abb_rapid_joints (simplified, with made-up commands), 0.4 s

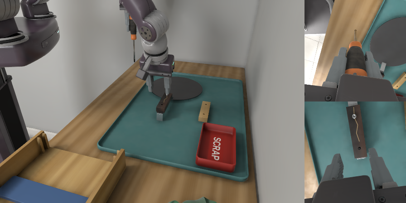R joints 17 35 38 71 33 39 -109, 516 -247 122, 14 31 -94, 91 -41 0, 46. L joints -17 19 23 89 0 48 94, 455 69 248, 0 0 -100, 98 -22 0, 30. Torso joints 822. Base. Camera 402 -921 456, 12 86 -49, 99 -13 0
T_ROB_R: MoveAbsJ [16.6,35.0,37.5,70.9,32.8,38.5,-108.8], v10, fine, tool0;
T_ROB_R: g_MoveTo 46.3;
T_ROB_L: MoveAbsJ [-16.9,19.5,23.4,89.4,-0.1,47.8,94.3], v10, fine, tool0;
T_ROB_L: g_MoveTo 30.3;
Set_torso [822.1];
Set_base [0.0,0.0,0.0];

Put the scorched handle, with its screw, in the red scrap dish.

T_ROB_R: MoveAbsJ [16.7,34.0,38.0,70.7,32.2,39.2,-108.2], v30, fine, tool0;
T_ROB_L: MoveAbsJ [-16.9,19.0,22.8,89.3,-0.1,48.7,94.3], v20, fine, tool0;
T_ROB_L: g_MoveTo 20.7;
Set_torso [807.6];
